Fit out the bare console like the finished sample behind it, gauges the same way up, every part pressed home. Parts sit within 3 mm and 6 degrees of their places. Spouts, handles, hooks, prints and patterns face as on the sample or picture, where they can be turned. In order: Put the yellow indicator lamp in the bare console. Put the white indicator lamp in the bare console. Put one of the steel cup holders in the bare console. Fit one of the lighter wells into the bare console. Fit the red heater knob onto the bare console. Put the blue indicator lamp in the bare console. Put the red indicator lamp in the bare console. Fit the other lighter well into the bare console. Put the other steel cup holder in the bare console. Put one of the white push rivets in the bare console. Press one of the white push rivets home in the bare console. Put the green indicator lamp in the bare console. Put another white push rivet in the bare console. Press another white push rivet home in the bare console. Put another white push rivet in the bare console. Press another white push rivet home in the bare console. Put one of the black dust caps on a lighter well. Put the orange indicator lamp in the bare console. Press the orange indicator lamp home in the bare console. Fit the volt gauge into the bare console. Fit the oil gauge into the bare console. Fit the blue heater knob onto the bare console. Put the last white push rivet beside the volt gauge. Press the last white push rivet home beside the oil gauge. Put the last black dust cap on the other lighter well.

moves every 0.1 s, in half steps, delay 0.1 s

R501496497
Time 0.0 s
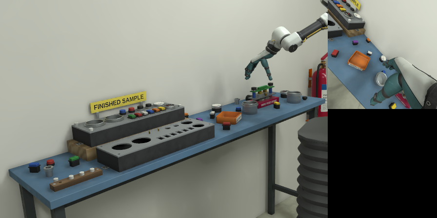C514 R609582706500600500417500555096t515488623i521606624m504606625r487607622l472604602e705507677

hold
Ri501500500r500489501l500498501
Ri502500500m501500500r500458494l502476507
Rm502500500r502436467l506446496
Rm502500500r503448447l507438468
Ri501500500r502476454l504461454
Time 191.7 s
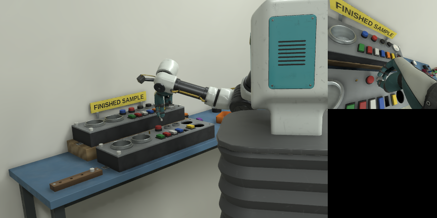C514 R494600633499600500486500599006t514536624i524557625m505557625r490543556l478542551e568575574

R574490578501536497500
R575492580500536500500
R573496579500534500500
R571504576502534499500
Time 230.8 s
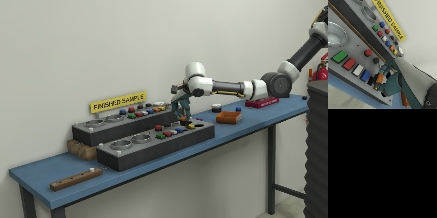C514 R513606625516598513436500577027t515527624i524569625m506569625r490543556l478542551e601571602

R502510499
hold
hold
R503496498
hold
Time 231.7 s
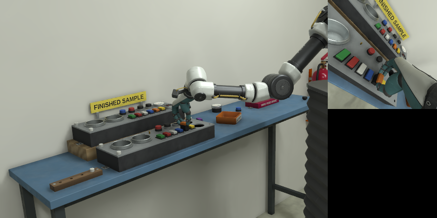C514 R514610625514598512434500575027t515527624i524569625m506569625r490543556l478542551e603573603

R502518496
R503518498
R503508498
Rm500489496
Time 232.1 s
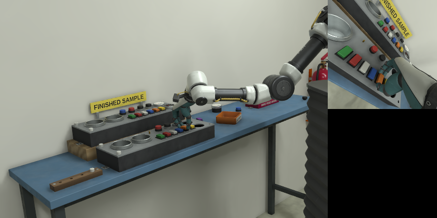C514 R514614625514598512434501575027t515527624i524569625m506569625r490543556l478542551e604574603

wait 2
Rt501510498i499495499m500494498
Rt500501500i500500501m499500500
Rt500498500i500502500m500502500
Rt500497500i500503500m500504500
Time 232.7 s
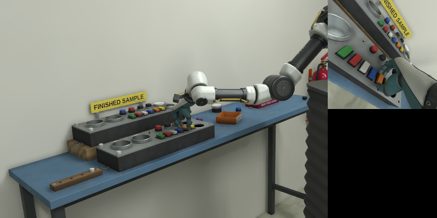C514 R514614625514598512434500575029t515526624i524570626m506570625r490543556l478542551e604574603

R502498499
hold
R502496499t500498500m499500500r500500501l500500501
Rm500499500r500499502l500499502
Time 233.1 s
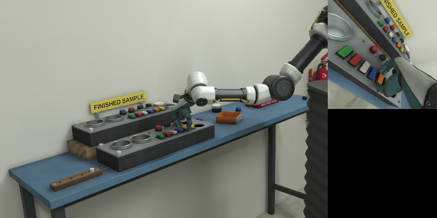C514 R514614625514598512434501575034t515524624i524572625m506573625r490543556l478542551e604574603

R503490498496500505500t500498500r500498504
R504484500490500514500m501500500r500497504l501498505
R506480501486500519500r500497504l501499503
R506480501485500517500r500498504l501497504
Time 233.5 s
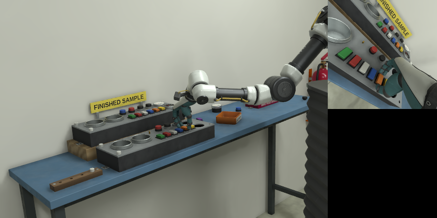C514 R514612625507599507434500575035t515522624i524572625m506572625r490540560l478540555e607577604

R502482506489500512500r500500502l501498503
R494486513r500500502
R489490519r500500502
R483494525r500500502l500501501
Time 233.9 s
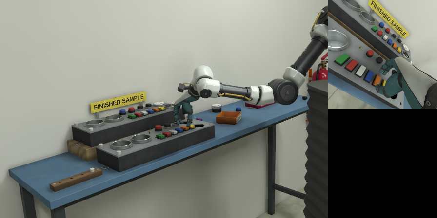C514 R513610627500600500434500575036t515522624i524572625m507573625r490539564l479538558e607578607

R486502523
R496510512r500501501l500501501
R503516501r500501501
R505518497
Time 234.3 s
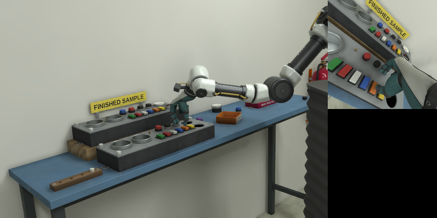C514 R510611631501600500434500575036t514521624i524572625m507573625r490540566l479539559e606577610

R505522497t501499500
R505530497500500500500t501499501
R505532497
R506532498
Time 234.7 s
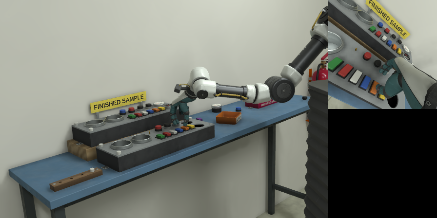C514 R510612631499600499434500575035t514522623i524572625m507573625r490540566l479539560e606577610

Rt502497502
hold
Rt503497502
R505524497
